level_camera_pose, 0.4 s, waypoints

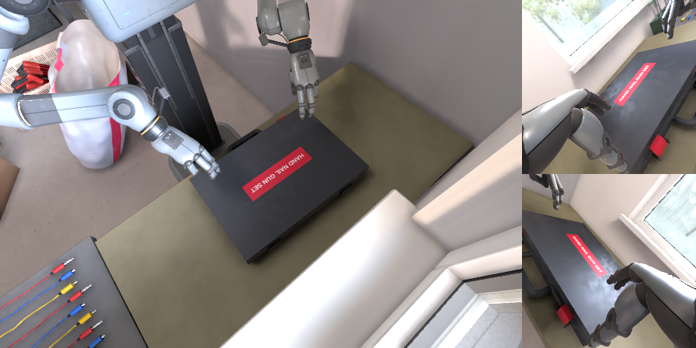R -212 631 357, 7 100 -5, 85 -9 -52, 90, tips 16 -6 123, 28 100 125, 6 99 125, -13 40 67. L 69 629 554, 3 99 -13, -25 13 96, 89, tips 16 6 124, 28 -100 125, 6 -100 125, -13 -40 67. Base. Camera 758, -6 89 45, 100 7 0
R447658339507600495585491448090t500500500i500500500m500500500r500500500 L517657389503599487475513596089t500500500i500500500m500500500r500500500 B500500500

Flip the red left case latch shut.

R446655336503600498585496447089r500499500 L520655389501600493475507596090
